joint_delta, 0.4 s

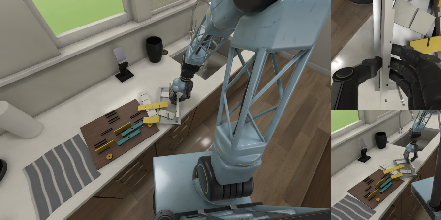R joints 0 18 2 131 14 31 -90, 538 59 998, 2 14 -99, 17 98 14, 8, tips 0 -17 175, 30 14 177, 0 14 177, -30 14 178. Torso joints 539. Camera 11 196 1677, 55 -6 -83, -11 -99 0

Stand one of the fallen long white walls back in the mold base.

R503511503503503486495492t500527486i500485494m500486494r500485494
